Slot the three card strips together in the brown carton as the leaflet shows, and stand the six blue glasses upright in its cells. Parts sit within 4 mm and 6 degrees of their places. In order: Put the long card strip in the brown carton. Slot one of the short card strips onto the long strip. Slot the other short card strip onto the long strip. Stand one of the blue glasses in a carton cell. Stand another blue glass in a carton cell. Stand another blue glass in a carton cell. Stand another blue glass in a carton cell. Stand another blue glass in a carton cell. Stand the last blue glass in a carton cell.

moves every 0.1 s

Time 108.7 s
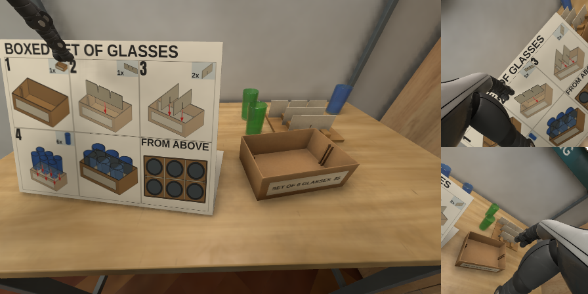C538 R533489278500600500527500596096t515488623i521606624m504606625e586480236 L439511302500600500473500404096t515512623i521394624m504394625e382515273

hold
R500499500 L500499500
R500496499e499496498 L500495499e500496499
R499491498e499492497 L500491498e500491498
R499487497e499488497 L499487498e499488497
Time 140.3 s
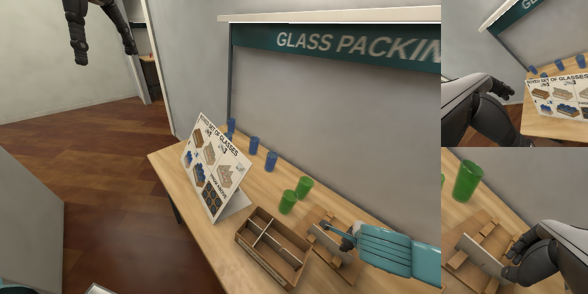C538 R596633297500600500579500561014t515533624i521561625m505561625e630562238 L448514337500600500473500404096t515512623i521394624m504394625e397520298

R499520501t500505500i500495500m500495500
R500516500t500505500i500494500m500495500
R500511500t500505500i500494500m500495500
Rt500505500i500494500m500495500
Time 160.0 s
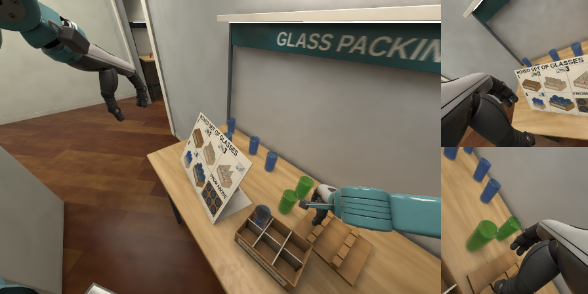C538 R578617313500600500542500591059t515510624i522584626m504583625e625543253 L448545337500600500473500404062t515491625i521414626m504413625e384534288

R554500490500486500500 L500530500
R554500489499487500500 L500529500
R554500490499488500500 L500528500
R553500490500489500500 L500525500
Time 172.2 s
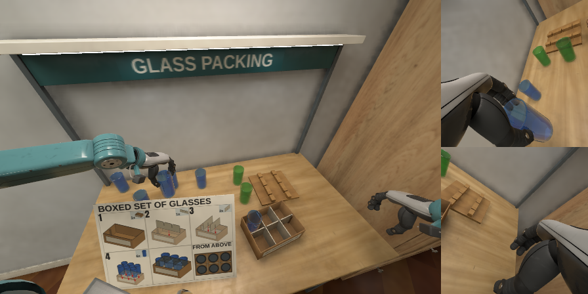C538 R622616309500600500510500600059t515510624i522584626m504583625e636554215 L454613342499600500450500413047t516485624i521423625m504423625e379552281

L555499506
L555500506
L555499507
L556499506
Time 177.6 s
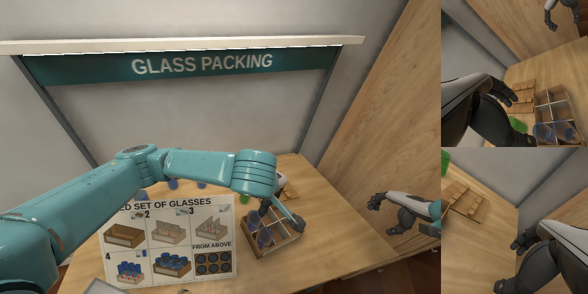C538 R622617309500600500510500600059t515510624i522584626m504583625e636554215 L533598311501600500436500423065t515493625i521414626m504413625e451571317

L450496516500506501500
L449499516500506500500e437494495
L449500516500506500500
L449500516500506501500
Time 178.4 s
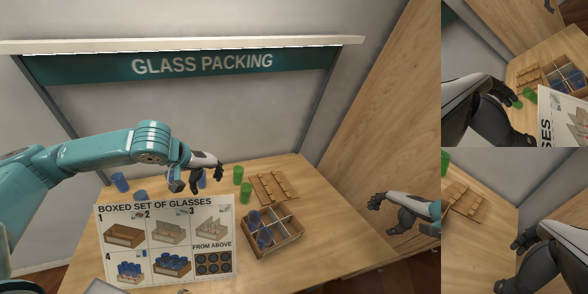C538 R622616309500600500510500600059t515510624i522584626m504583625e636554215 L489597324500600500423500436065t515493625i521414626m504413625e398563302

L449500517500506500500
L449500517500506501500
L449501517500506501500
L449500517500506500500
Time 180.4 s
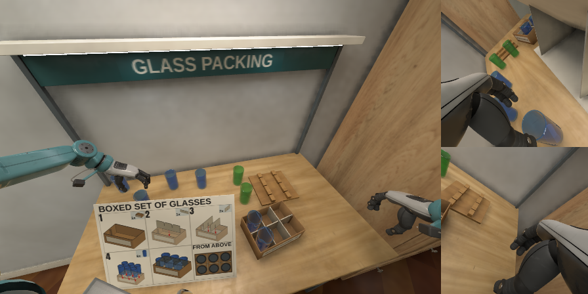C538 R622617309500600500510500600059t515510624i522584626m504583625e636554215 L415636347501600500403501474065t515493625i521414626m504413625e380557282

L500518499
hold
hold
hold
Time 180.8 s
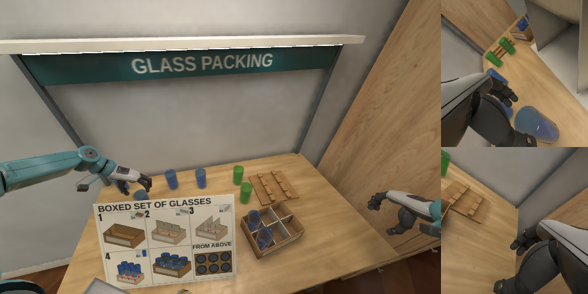C538 R622616309500600500510500600059t515510624i522584626m504583625e636554215 L414640347500600500403500474065t515493625i521414626m504413625e381559282

L501508500
L501516500500501500500t500498500i500502500m500503500
L501519500t500495500i500504500m500505500
L500518500i500504500
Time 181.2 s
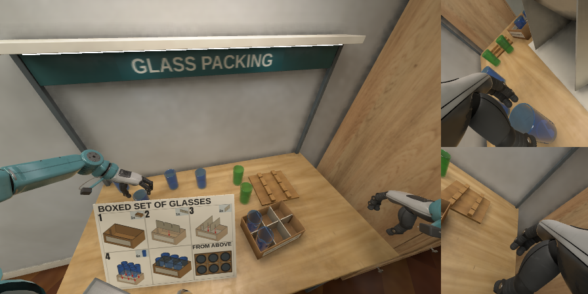C538 R622616309500600500510500600059t515510624i522584626m504583625e636554215 L415646347500600500403500475061t516492625i521415626m504416625e382562284

L500514500t500496500i500505500m500505500
L500510500t500496500i500505500m500505500
Lt499496500i500505500m500505500
Li500505500m500505500
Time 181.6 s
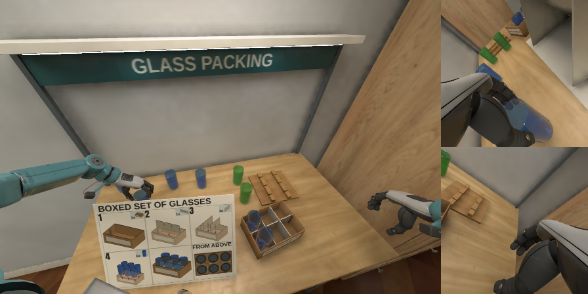C538 R622616309500600500510500600059t515510624i522584626m504583625e636554215 L415650347500600500403500475051t516488625i521421626m504421625e384565285

L500500500t500501500i500505500m500505500
Lt500497500i500502500m500501500
Lt501491499i500504499m500501499
Lt501485498i500506499m500502499
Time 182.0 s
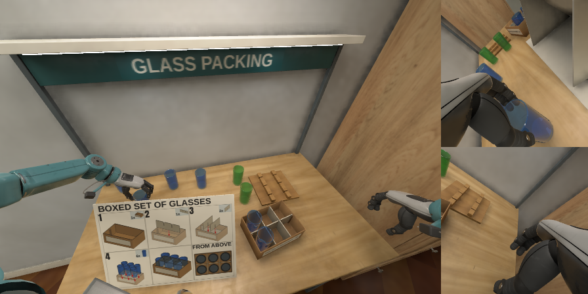C538 R622616309500600500510500600059t515510624i522584626m504583625e636554215 L415650347500600500403500475050t515488625i521423626m504423625e384565285

L499499500t501485498i500507499
L500490500i499509499m500506499
L500479500i499510498
L500465500
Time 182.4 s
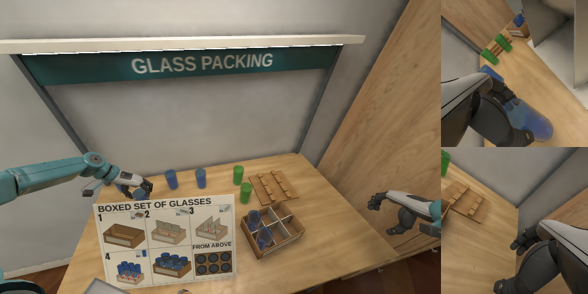C538 R622616309500600500510500600059t515510624i522584626m504583625e636554215 L415647347500600500403500475048t516486624i521423625m504423625e382562284

L500454500
L501447500
L505447500
L521457503
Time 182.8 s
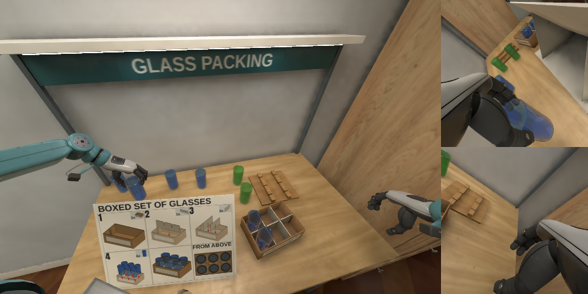C538 R622616309500600500510500600059t515510624i522584626m504583625e636554215 L416625347500600500403500475048t516486624i521423625m504423625e378553279

L538471506
L550486509
L555496509
L556499509e517511524
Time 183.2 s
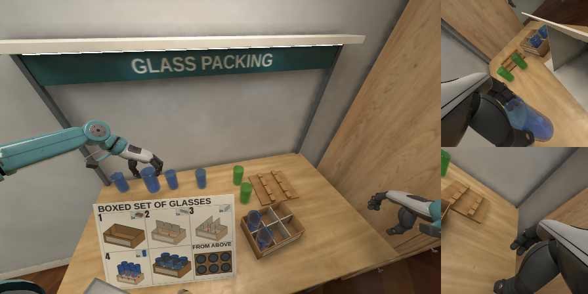C538 R622616309500600500510500600059t515510624i522584626m504583625e636554215 L435617350500600500403500475048t516486624i521423625m504423625e381555285

L556499508t500486498i500509499
L556499509
L556500508500499500500
L555500509500496500500
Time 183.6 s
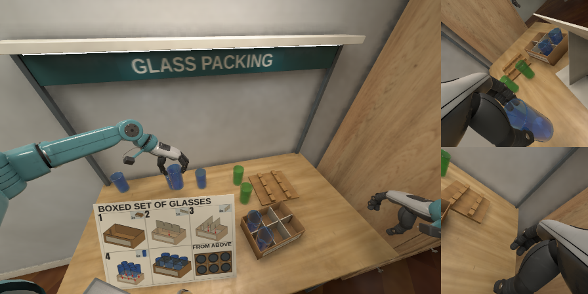C538 R622616309500600500510500600059t515510624i522584626m504583625e636554215 L459617355500600500403499474048t515486624i521423625m504423625e391561296

L555500508500494499500
L556499504501491499500
L556499499501488500500e529504520
L555499493501487500500e528502518
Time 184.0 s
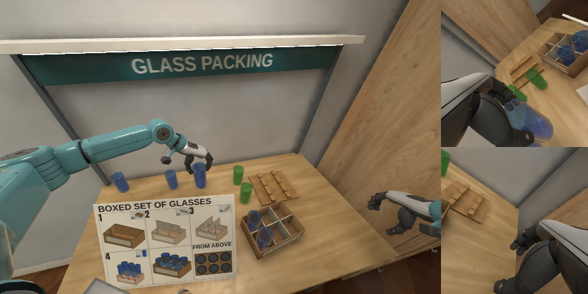C538 R622616309500600500510500600059t515510624i522584626m504583625e636554215 L483617357499600500407499462048t515486624i521423625m504423625e404564306

L554499487500486499500
L552500480500486499500
L551499476500485499500
L549500472500485500500
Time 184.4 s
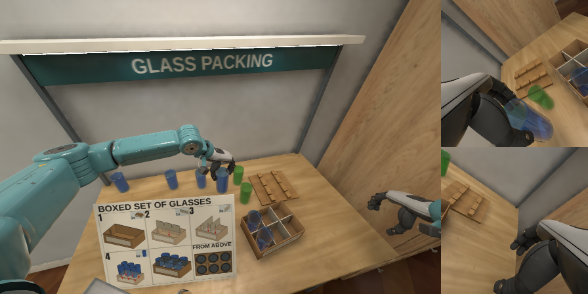C538 R622616309500600500510500600059t515510624i522584626m504583625e636554215 L503617351500600500416500446048t515486624i521423625m504423625e417568312

L548500470500485500500
L546499468500484499500
L546499467500484499500
L545500467501485500500
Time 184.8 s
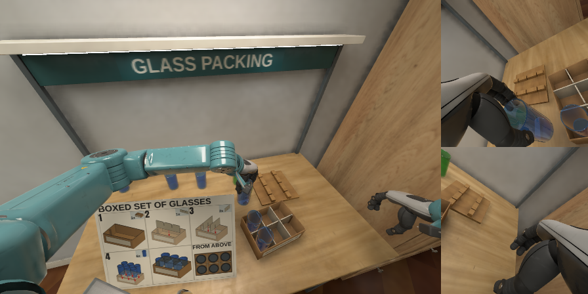C538 R622616309500600500510500600059t515510624i522584626m504583625e636554215 L527617336500600500433500426048t515486624i521423625m504423625e437574315

L546500467501486500500e556508497
L546500467500486500500e558505493
L545500468500486500500e559505488
L542508469500487500500e554507482
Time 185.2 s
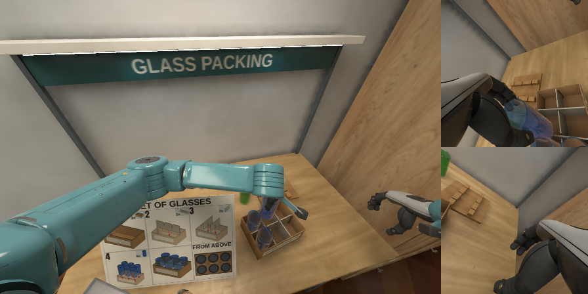C538 R622616309500600500510500600059t515510624i522584626m504583625e636554215 L547617322500600500450500413048t515486624i521423625m504423625e462577312

L537516473500489500500e546503482
L522523483500492500500e528501488
L507526495500495500500e510505493
L499518500500497499500e501505496
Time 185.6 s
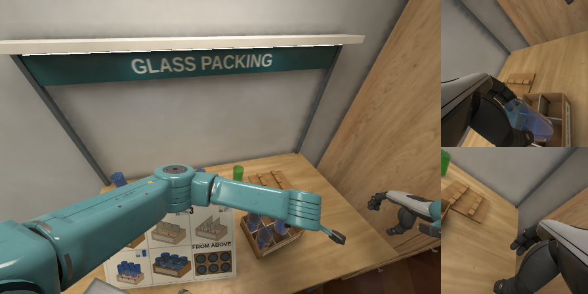C538 R622616309500600500510500600059t515510624i522584626m504583625e636554215 L557626315500600500462500408048t515486624i521423625m504423625e475579307

L499506500
hold
hold
L500506500500500501500
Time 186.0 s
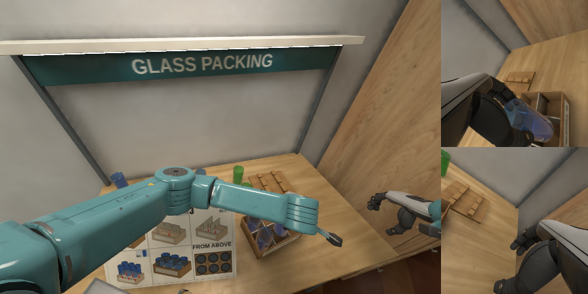C538 R622617309500600500510500600059t515510624i522584626m504583625e636554215 L557628315501600500463500407048t515486624i521423625m504423625e475580306

L500514500501500502500
L500521500
L500526500
L500528500
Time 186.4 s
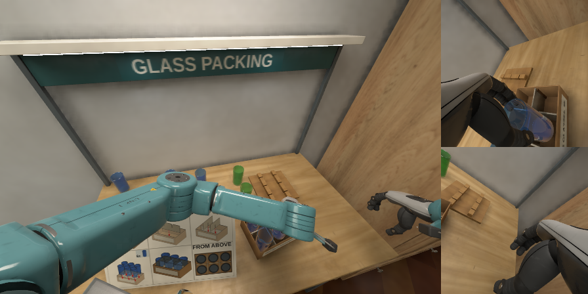C538 R622617309500600500510500600059t515510624i522584626m504583625e636554215 L557637315499600501463500407048t515486624i521423625m504423625e475583304

L500527500
L500523500
L500520500t500489499i500507499m500504499
L500514500t500496500i500502500m500501500
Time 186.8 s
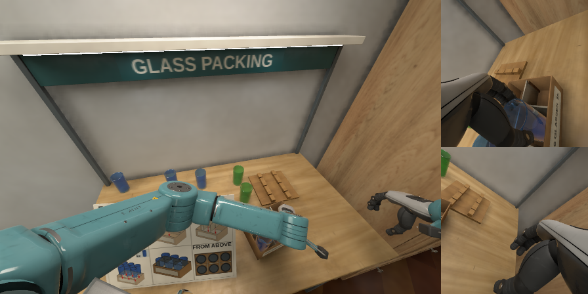C538 R622617309500600500510500600059t515510624i522584626m504583625e636554215 L557648315499600501463500407048t515486624i521423625m504423625e476588300

L500508500t500501500i500499500m500499500
L500504500t500501500e500499501
Lt500502500i500498500m500498500
Lt500502500i500498500m500497500
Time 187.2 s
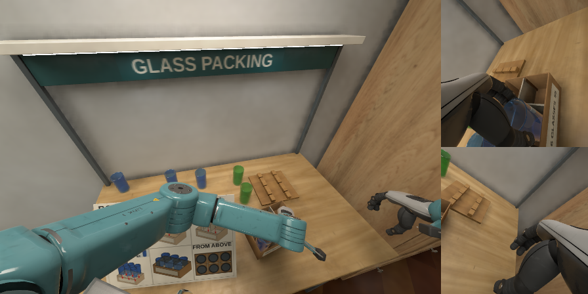C538 R622616309500600500510500600059t515510624i522584626m504583625e636554215 L557650315499600501462501407052t515488624i521422625m504422625e476588300

Lt500504500i500496500m500496500
Lt500503500i500496500m500496500
L500497500t500501500m500497500
L500483500t500499500
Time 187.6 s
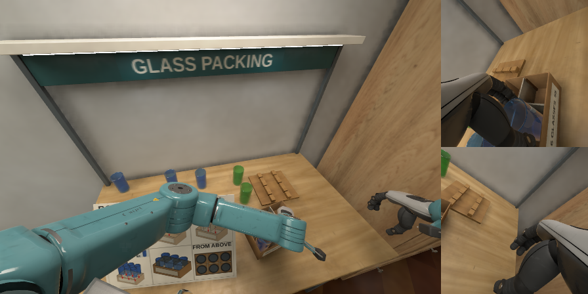C538 R622616309500600500510500600059t515510624i522584626m504583625e636554215 L557650315499600501463500407058t515491624i522418625m504418625e476588300

L499470502t500501500i500497500m500497500
L494469516t500502500i500496500m500496500
L489477532
L485487544e483485517
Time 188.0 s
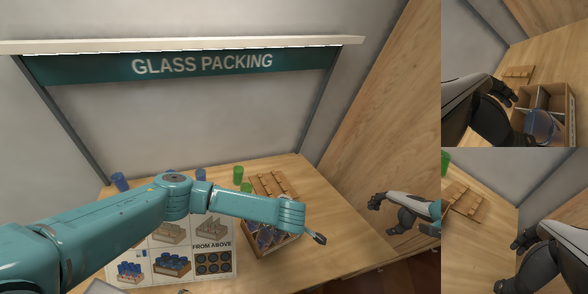C538 R622616309500600500510500600059t515510624i522584626m504583625e636554215 L554638322499600501463501407063t515492624i522414625m504414625e472583306

L482495550e481487516
L479499552e480490513
L476500550e479492511
L469499545e474493511
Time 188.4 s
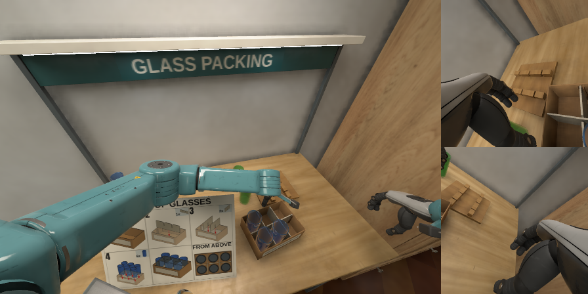C538 R622616309500600500510500600059t515510624i522584626m504583625e636554215 L545637343499600501462500407064t515493624i522414625m504413625e464578311

L461500538e467495510
L455500532e460496508
L452500526e457496506
L449500521e455496504
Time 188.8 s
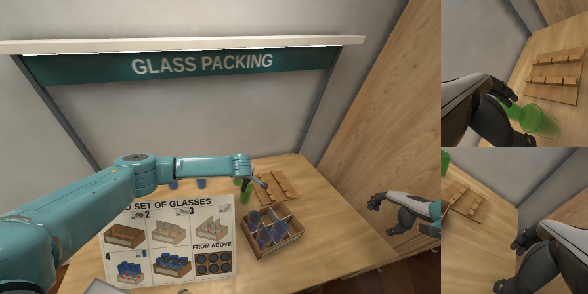C538 R622617309500600500510500600059t515510624i522584626m504583625e636554215 L526637357499600501463500407064t515493624i522414625m504413625e447576315

L447500518e454495501
L446500515e454494497
L446500512e455493494
L446500510500502502500e457491492
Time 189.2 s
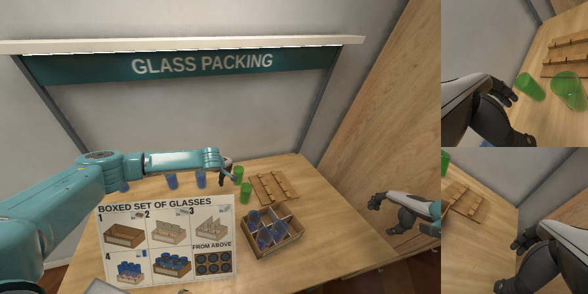C538 R622616309500600500510500600059t515510624i522584626m504583625e636554215 L503636364499600501463501407064t515493624i522414625m504413625e427574314

L446501509501504503500e459490491
L446501508502505504500e461489489
L446500506502505505500e463488487
L446499506502505505500e465487485
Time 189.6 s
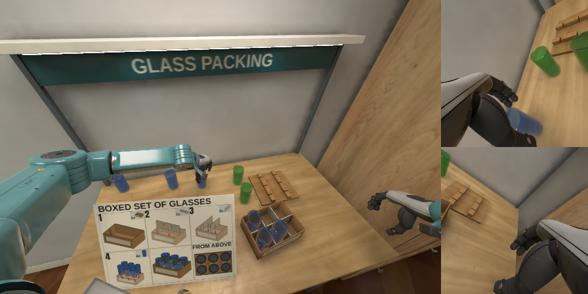C538 R622616309500600500510500600059t515510624i522584626m504583625e636554215 L479636367493600504456501410064t515493624i522414625m504413625e410569308

L445500505502506505500e466486483
L445501504503506505500
L445500503503506506500
L445500502503506506500
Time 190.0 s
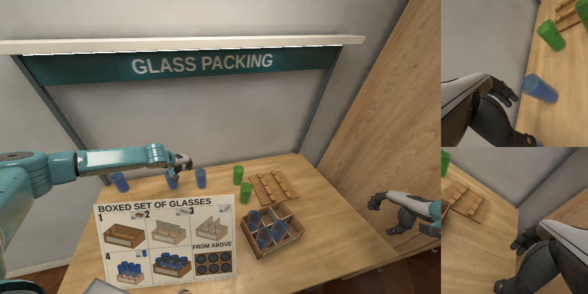C538 R622616309500600500510500600059t515510624i522584626m504583625e636554215 L455637369486599509448501414064t515493624i522414625m504413625e396563300

L446500503503506505500
L445501502503506505500
L445501502503506505500
L445501502504507505500
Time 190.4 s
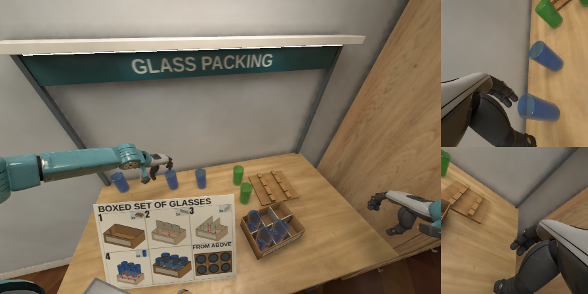C538 R622616309500600500510500600059t515510624i522584626m504583625e636554215 L431637370480597515440500420064t515493624i522414625m504413625e387558291

L445500503504507505500
L445500503504506505500
L445501502504506505500
L448501502503506505500
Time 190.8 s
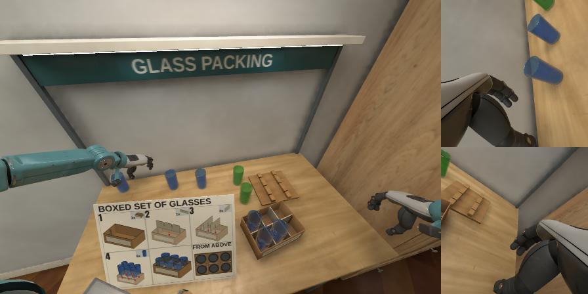C538 R622616309500600500510500600059t515510624i522584626m504583625e636554215 L410637371476594522434501425064t515493624i522413625m504413625e381555285

L450500503503505504500
L451500503504505504500
L449501502504505504500
L456506502503504503500
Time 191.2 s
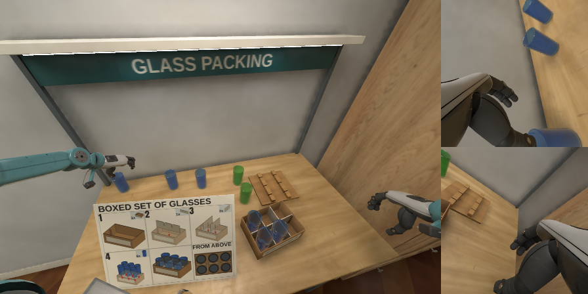C538 R622616309500600500510500600059t515510624i522584626m504583625e636554215 L385637372471591530428500431064t515493624i522413625m504413625e379555281

L469513502502503502500
L483513501501502501500
L493507500501501501500
hold
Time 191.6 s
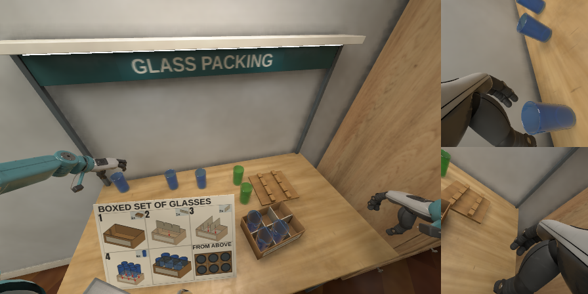C538 R622616309500600500510500600059t515510624i522584626m504583625e636554215 L376641372471590532426500433064t515493624i522413625m504413625e381560282

hold
L501501500
L501508501
L502515501t500497500i500503500m500503500
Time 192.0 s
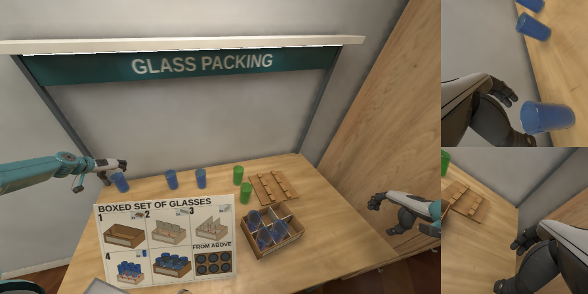C538 R622616309500600500510500600059t515510624i522584626m504583625e636554215 L376642372471590533426500433064t515493624i522413625m504413625e381561283

L501519500t500495500i500505500m500505500
L500518500t500495500
L500514500t500495500i500505500m500505500e505515501
L500510500t500496500i500505500m500505500e504512499
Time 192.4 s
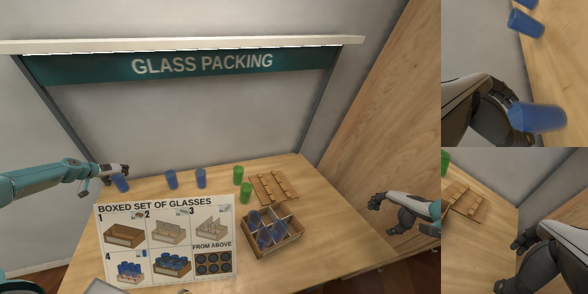C538 R622616309500600500510500600059t515510624i522584626m504583625e636554215 L376649372471590533426500433055t515488624i522418625m504418625e384567284

Lt500496500i500505500m500505500
L500501500t500501500i500505500m500505500
Lt500499500i500501500m501500500
Lt500494500i499503500m500501500
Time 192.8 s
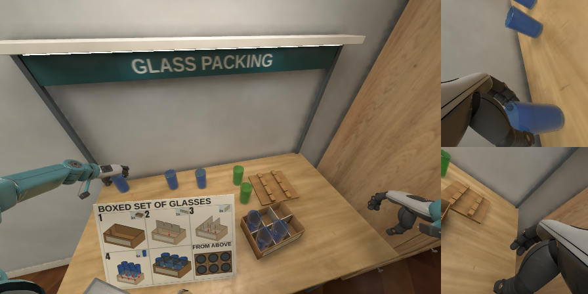C538 R622616309500600500510500600059t515510624i522584626m504583625e636554215 L376651372471590533426500433051t515488624i522423625m504422625e384568284

Lt501487499i499505499m500502499
Lt501485498i499508499m500504499
L500499500t501487498i500508499
L500491500t501486498i500510499m500506499
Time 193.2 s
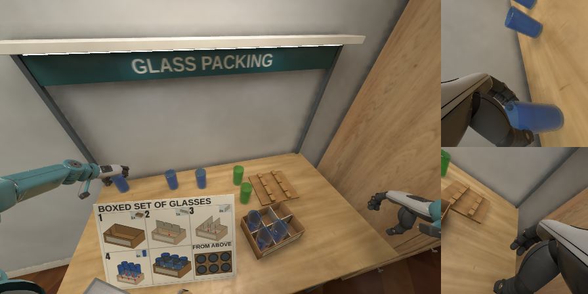C538 R622616309500600500510500600059t515510624i522584626m504583625e636554215 L376650372471590533426500433048t516485624i521422625m504422625e384568284

L500479501
L500465501
L500455500
L500449499
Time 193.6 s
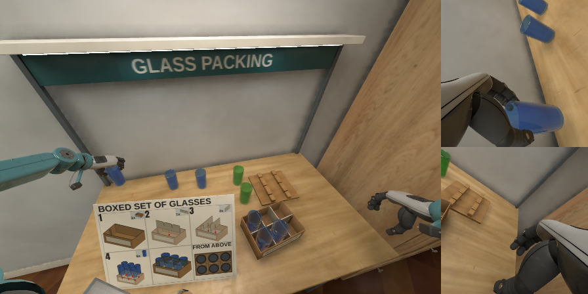C538 R622616309500600500510500600059t515510624i522584626m504583625e636554215 L376634372470590533426500433048t516486624i521423626m504422625e380559281

L504449499
L518457499500499500500
L533469498500498500500
L545483496500498499500
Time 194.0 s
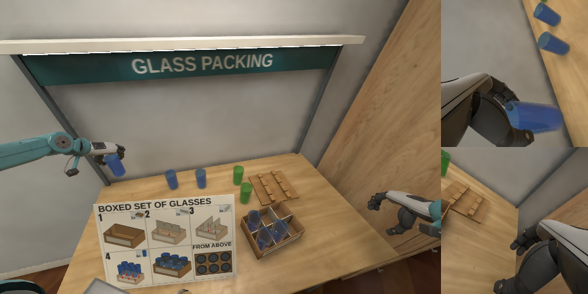C538 R622616309500600500510500600059t515510624i522584626m504583625e636554215 L386618372469590532427500432048t516486624i521423626m504422625e376549275

L552494496500498499500
L554499496500498499500
L554500496500498500500
L554499496500498500500
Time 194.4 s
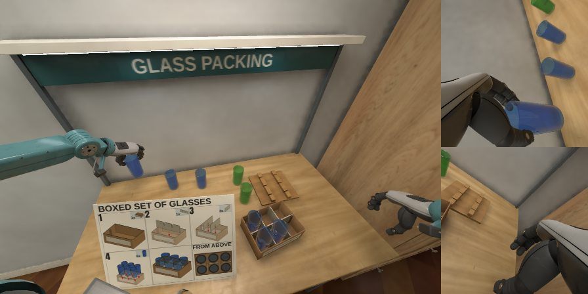C538 R622616309500600500510500600059t515510624i522584626m504583625e636554215 L409618370469590531429500430048t516486624i521423626m504422625e377550277

L554499496500498499500
L554500495500498499500
L553501494500498500500
L553500494500498500500e516513522
